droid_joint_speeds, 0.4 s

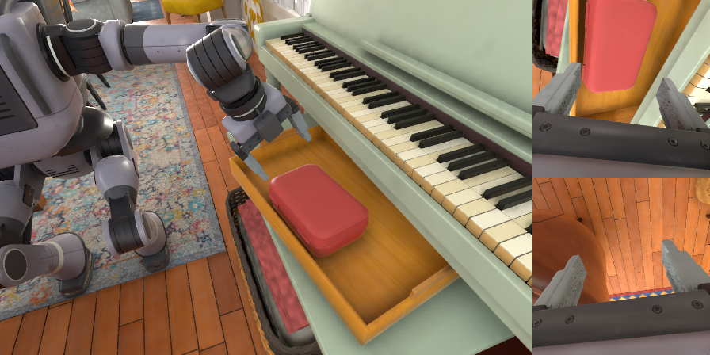R joints 119 2 -98 63 -61 98 -119, 464 0 809, 0 0 -100, 0 100 0, 94. L joints 79 75 -67 94 63 -114 23, 401 554 689, -8 44 -90, -19 88 44, 94. Torso joints 46. Camera 819 408 1014, -73 20 -65, 31 95 -7

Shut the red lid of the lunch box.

done
